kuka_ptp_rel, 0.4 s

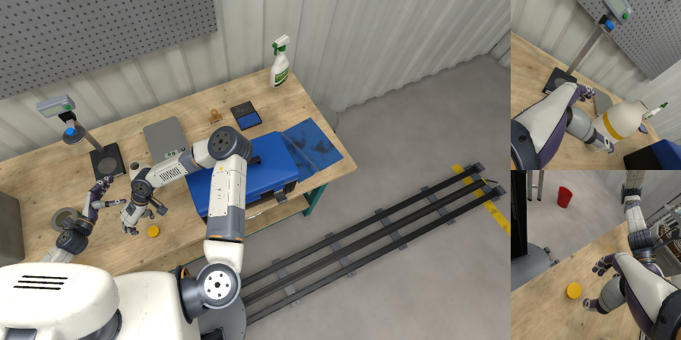R joints 97 21 -121 108 124 -34 -58, 373 32 114, 0 0 -100, -47 88 0, 57, tips 15 11 125, 24 83 125, 6 83 125, -10 40 66, -22 40 59. L joints 10 48 -42 115 -23 -16 149, 522 106 144, 35 -91 -21, -93 -36 0, 96, tips 15 13 123, 21 -106 124, 4 -107 125, -12 -107 121, -28 -105 102. Torso joints 780. Base. Camera 5 -296 1130, 41 -11 -90, -27 -96 -1

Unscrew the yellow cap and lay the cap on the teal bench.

END
